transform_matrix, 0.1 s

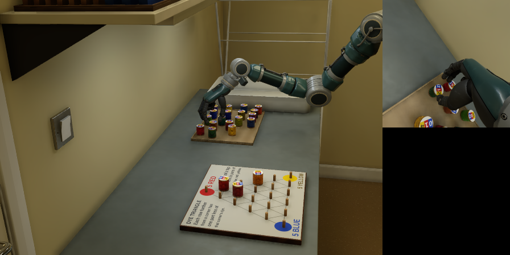R 389 -640 87, 4 -2 -100, 85 -53 5, 38, tips 15 20 124, 24 73 126, 6 73 126, -10 41 66, -21 39 60. Base. Camera 1589 512 708, -64 -68 -37, -72 69 -4
matrix: 0.527 0.849 0.040 0.389 0.850 -0.527 -0.024 -0.640 0.001 0.047 -0.999 0.087; gripper: 0.038; thumb: 0.015 0.020 0.124; index: 0.024 0.073 0.126; middle: 0.006 0.073 0.126; ring: -0.010 0.041 0.066; little: -0.021 0.039 0.060
base: 0.000 0.000 0.000

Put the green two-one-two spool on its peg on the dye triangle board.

matrix: 0.535 0.844 0.043 0.387 0.845 -0.534 -0.028 -0.643 -0.001 0.051 -0.999 0.084; thumb: 0.015 0.021 0.124; middle: 0.006 0.074 0.126
